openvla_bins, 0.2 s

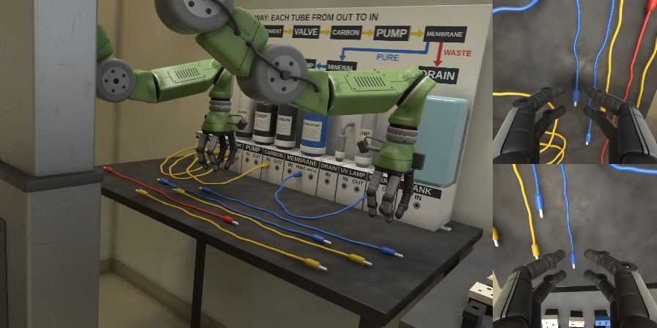R 293 99 902, -11 97 23, 68 -9 73, 28, tips 19 -22 147, 18 22 146, -18 22 146, -18 -22 146. L -83 2 1195, -7 98 20, -61 11 -78, 28, tips 19 22 146, 18 -22 146, -18 -22 147, -18 22 147. Base. Camera 351, 9 -97 -21

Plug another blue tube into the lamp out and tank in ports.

127 128 126 129 128 128 59 128 128 128 128 128 128 128 128 128 128 128 128 128 127 126 129 128 128 56 128 128 128 128 128 128 128 128 128 128 128 128 128 128 128
